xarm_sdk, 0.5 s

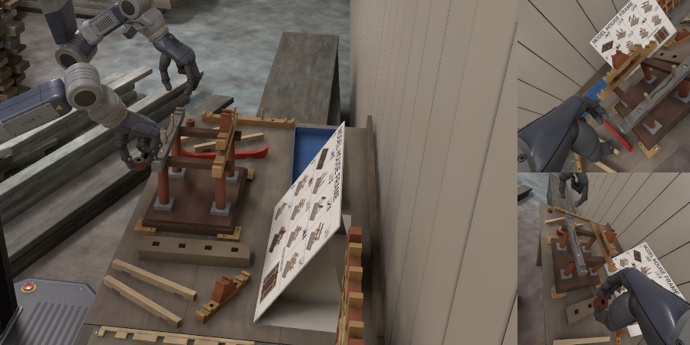R 442 -232 248, 0 0 -100, 70 72 0, 19, tips 15 29 124, 23 62 125, 7 63 125, -10 43 56, -22 41 51. L 445 153 241, 0 1 -100, -99 17 0, 37, tips 15 -21 124, 23 -73 125, 6 -73 125, -10 -40 66, -21 -39 60. Base. Camera 821 -1496 1026, -8 85 -52, 99 12 3
right.set_servo_cartesian([441.9, -232.5, 247.9, -180.0, 0.2, 135.7])
right.set_gripper_position(164)
right.move_thumb(14.8, 29.2, 123.9)
right.move_index(23.3, 62.2, 125.3)
right.move_middle(6.5, 63.3, 125.2)
right.move_ring(-10.4, 42.9, 55.9)
right.move_little(-21.7, 41.4, 51.1)
left.set_servo_cartesian([445.5, 152.6, 240.7, 179.8, 0.4, -99.9])
left.set_gripper_position(327)
left.move_thumb(15.1, -20.9, 124.1)
left.move_index(23.2, -73.1, 125.5)
left.move_middle(6.4, -72.5, 125.3)
left.move_ring(-10.0, -40.0, 66.0)
left.move_little(-21.2, -39.1, 59.7)
base.move(0.0, 0.0, 0.0)

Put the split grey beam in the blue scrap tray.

right.set_servo_cartesian([441.8, -232.1, 247.5, -180.0, 0.2, 135.7])
right.set_gripper_position(28)
right.move_thumb(15.8, 37.9, 121.9)
right.move_index(23.2, 58.6, 124.2)
right.move_middle(6.3, 59.1, 123.8)
right.move_ring(-10.2, 42.5, 55.8)
right.move_little(-21.2, 41.4, 51.2)
left.set_servo_cartesian([453.4, 31.3, 243.8, 179.6, 0.0, -92.3])
left.set_gripper_position(326)
left.move_thumb(15.2, -21.3, 124.2)
left.move_index(23.3, -72.4, 125.6)
left.move_middle(6.3, -71.9, 125.3)
left.move_ring(-10.0, -40.1, 66.2)
left.move_little(-21.6, -39.7, 59.1)
base.move(0.0, -0.1, 0.0)
